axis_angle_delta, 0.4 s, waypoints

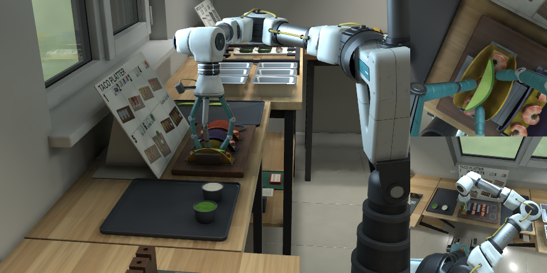R 467 -108 63, 2 17 -98, -16 -97 -17, 43, tips 0 -10 199, 31 17 200, -32 20 200. Camera 385 1229 614, 6 -93 -36, -100 -5 -4

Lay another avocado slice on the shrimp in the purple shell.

position: 0.1 0.1 1.3; gripper: 4.3; thumb: 0.0 -0.1 0.1; index: 0.0 0.0 0.0; middle: -0.1 -0.1 0.0
